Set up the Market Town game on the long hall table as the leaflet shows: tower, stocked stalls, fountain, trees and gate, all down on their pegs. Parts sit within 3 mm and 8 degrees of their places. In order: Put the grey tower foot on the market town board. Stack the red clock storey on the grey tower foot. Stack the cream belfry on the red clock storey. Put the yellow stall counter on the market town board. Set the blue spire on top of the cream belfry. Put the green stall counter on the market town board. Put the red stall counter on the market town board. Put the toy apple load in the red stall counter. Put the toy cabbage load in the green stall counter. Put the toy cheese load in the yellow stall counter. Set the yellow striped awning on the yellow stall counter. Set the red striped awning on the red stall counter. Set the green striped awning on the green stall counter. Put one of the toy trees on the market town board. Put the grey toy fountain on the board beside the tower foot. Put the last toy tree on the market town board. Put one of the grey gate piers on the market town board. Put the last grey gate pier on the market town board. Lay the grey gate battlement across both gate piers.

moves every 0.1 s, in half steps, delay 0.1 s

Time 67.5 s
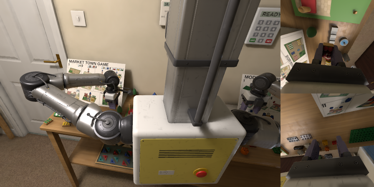C534 R648636409500600500598500482052e683606337 L465644427499600499477499403026e391587389

L613492533501490498500e591458603
L605496531501494498500e588470588
L580502523e572484564
L552508516
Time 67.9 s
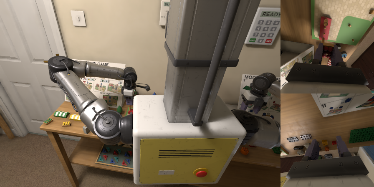C534 R648636409500600500598500482052e683606337 L488642433499600500482500402026e409579411

L525506508
L507502504
hold
hold
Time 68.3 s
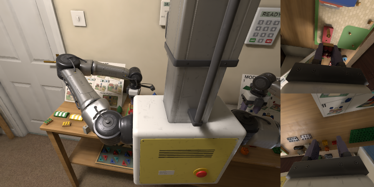C534 R648636409500600500598500482052e683606337 L493643435500600500483500402026e416578417

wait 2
L502506501500498500500
L504514501
L504532501
L500550500
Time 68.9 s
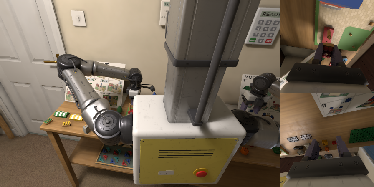C534 R648636409500600500598500482052e683606337 L494645435500600500483500401026e416579417

L500556500
L500550500
L500534500
L500522500
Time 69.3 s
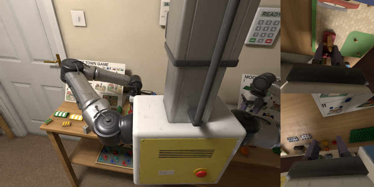C534 R648636409500600500598500482052e683606337 L494656435500600500483500401026e417585420

L500514500
L500510500
L500506500
L500504500
